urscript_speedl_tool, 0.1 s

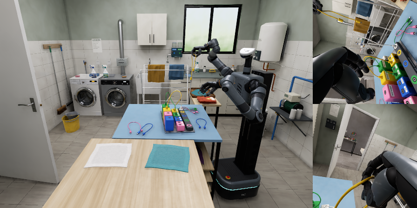R 353 165 1795, -48 87 -12, -82 -39 42, 0, tips 15 42 106, 24 46 107, 6 45 64, -14 42 56. L 385 416 1395, -65 75 9, 16 26 -95, 36, tips 17 -20 123, 26 -73 125, 6 -73 124, -15 -73 121. Base. Camera 736, 0 34 94, 100 0 0

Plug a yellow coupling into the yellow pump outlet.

speedl(in_tool([0.000, 0.000, 0.000, 0.00, 0.00, 0.00]), a=5) # right
rq_move(255) # right
set_thumb([0.000, 0.000, 0.000]) # right
set_index([0.000, 0.000, 0.000]) # right
set_middle([0.000, 0.000, 0.000]) # right
set_ring([0.000, 0.000, 0.000]) # right
speedl(in_tool([0.000, 0.000, 0.000, 0.00, 0.00, 0.00]), a=5) # left
rq_move(159) # left
set_thumb([0.000, 0.000, 0.000]) # left
set_index([0.000, 0.000, 0.000]) # left
set_middle([0.000, 0.000, 0.000]) # left
set_ring([0.000, 0.000, 0.000]) # left
set_base([-0.005, 0.000, -0.03])
